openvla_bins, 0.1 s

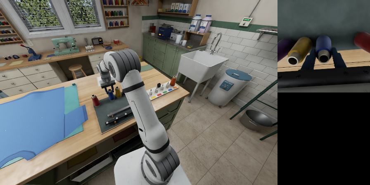R -245 -7 790, 0 73 68, -86 34 -37, 39. Base. Camera 1531, 0 -73 -68

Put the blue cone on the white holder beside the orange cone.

128 128 128 128 128 128 82 128 128 128
